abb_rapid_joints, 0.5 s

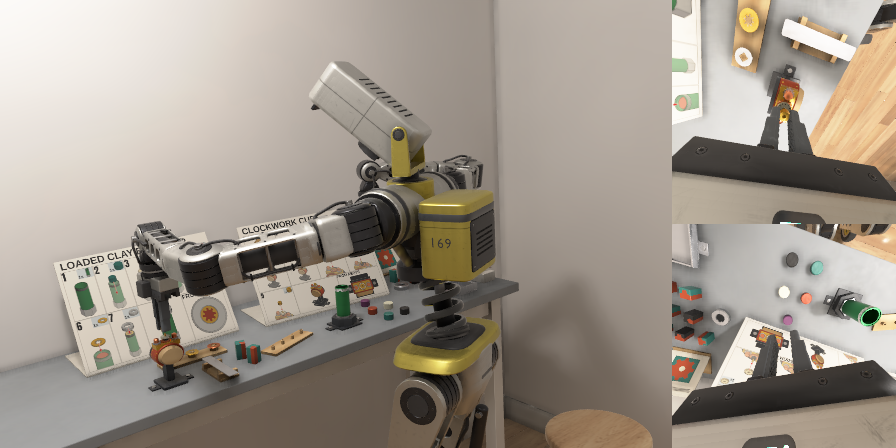R joints 85 81 -77 124 -86 96 35, 340 -331 195, 0 1 -100, -14 99 1, 19. L joints 77 47 -73 76 80 -96 101, 527 315 143, 0 0 -100, -96 27 0, 13. Torso joints 466. Base. Camera -629 1310 645, 54 -82 -20, -84 -54 -8
T_ROB_R: MoveAbsJ [84.5,80.8,-77.0,123.7,-86.3,96.4,35.1], vmax, fine, tool0;
T_ROB_R: g_MoveTo 18.6;
T_ROB_L: MoveAbsJ [77.4,47.1,-72.8,75.7,79.7,-95.5,101.2], vmax, fine, tool0;
T_ROB_L: g_MoveTo 12.6;
Set_torso [466.2];
Set_base [0.0,0.0,0.0];

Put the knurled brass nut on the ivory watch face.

T_ROB_L: MoveAbsJ [76.1,47.1,-72.9,75.5,79.2,-94.2,100.9], vmax, fine, tool0;
T_ROB_L: g_MoveTo 0.0;
